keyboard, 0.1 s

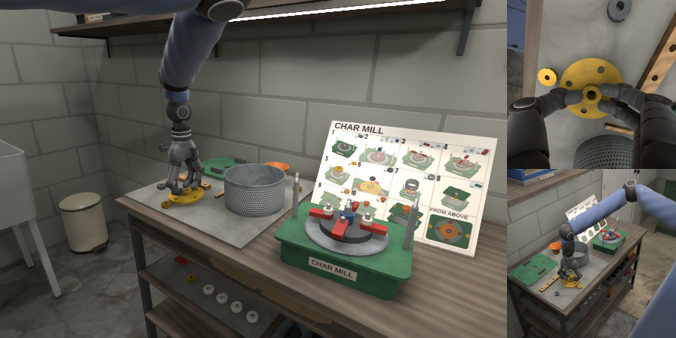R -220 395 849, 0 100 1, 37 -1 93, 22, tips 0 -24 159, 15 20 160, -15 21 160. Base. Camera 433, 0 35 94, 100 -1 0

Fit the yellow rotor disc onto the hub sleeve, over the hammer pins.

> d1 r2 x15
